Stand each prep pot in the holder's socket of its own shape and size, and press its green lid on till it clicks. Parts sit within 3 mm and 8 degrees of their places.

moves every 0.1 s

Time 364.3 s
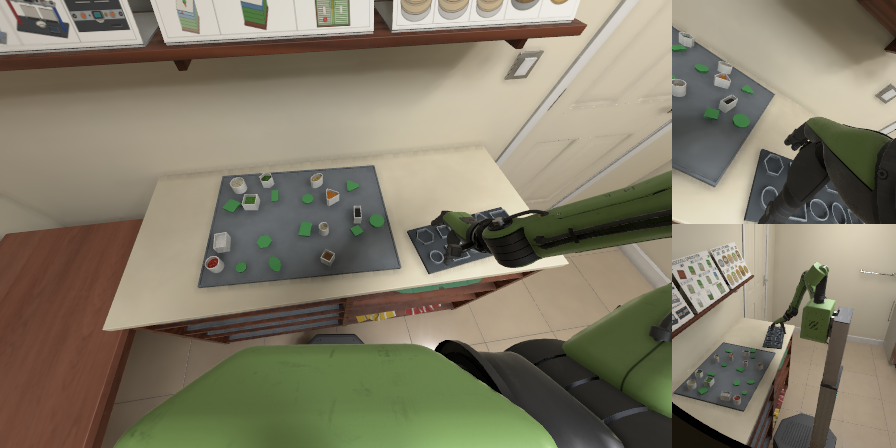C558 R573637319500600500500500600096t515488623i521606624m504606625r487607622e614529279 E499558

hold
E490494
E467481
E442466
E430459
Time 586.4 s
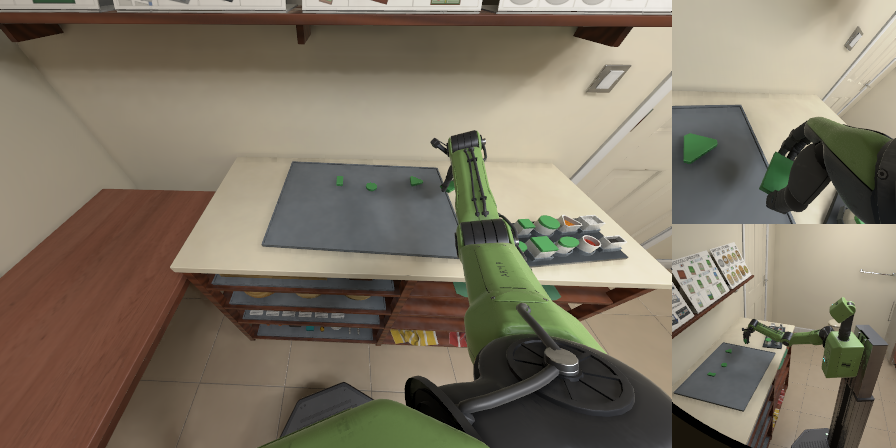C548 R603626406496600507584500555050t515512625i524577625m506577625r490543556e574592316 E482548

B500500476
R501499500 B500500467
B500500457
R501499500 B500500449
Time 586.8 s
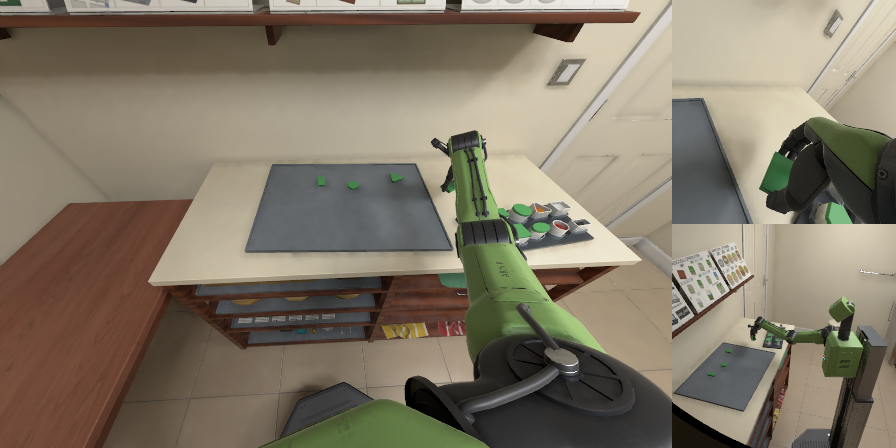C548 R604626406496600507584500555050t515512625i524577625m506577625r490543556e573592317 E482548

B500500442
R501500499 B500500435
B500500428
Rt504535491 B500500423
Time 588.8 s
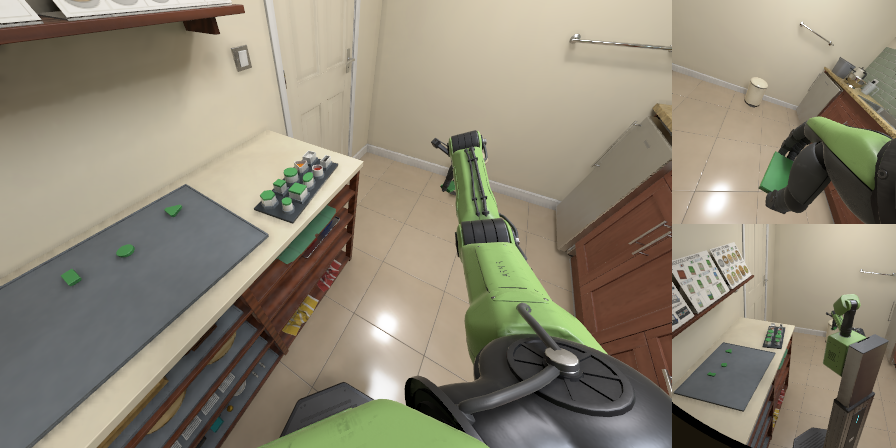C548 R604626406495600507584500555050t516512624i524577625m506577625r490543556e573591316 E482548

R497499500 B501500494
B508500499
R499500500 B522500500
B537500500
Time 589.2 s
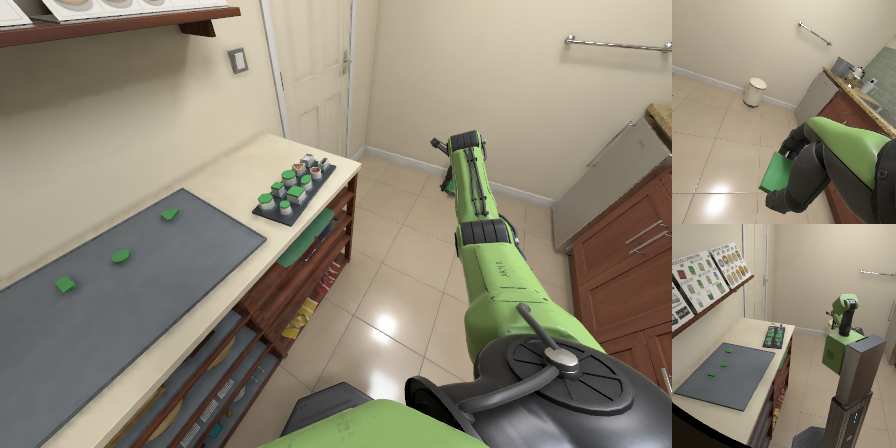C548 R603625406495600508584499555050t516512624i524577625m506577625r490543556e574592316 E482548

B550500501
B558500501
B562500501
B563500500
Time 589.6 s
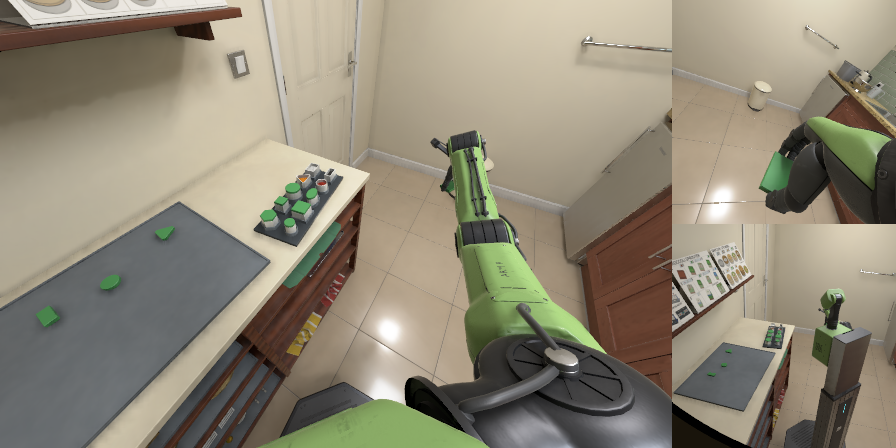C548 R603626406495600507584500555050t516512624i524577625m506577625r490543556e575592313 E482548

B558500500
B551500500
B540500500
B526500500
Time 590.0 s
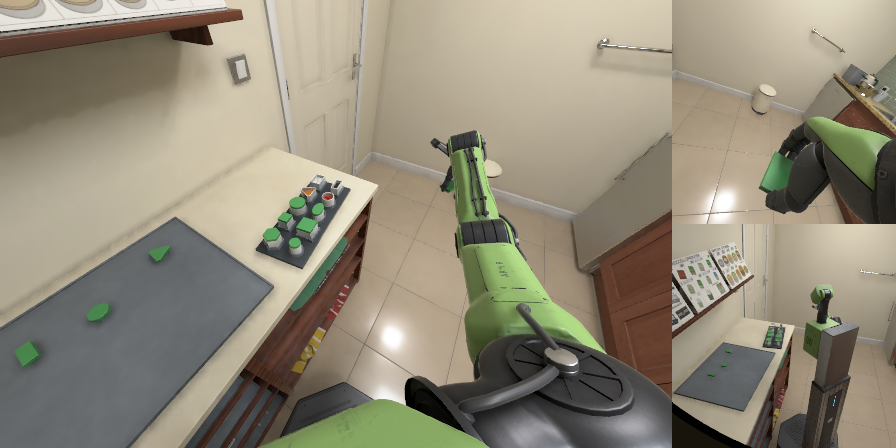C548 R603626405496600507584500555050t516512624i524577625m506577625r490543556e574592315 E482548

B510500501
B501500508
B499500521
B500500537
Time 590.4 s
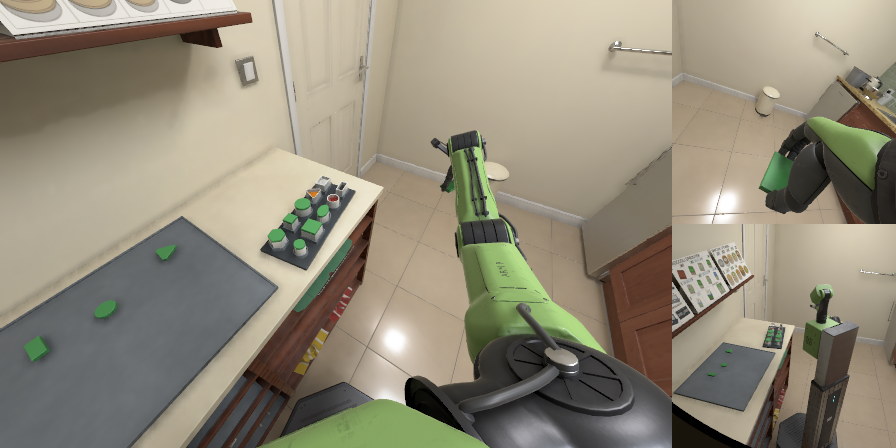C548 R603625406495600508584500555050t516512624i524577625m506577625r490543556e575592316 E482548

R496501503 B500500551
Rt502535492 B500500562
R498499499500499500500 B500500571
B500500576
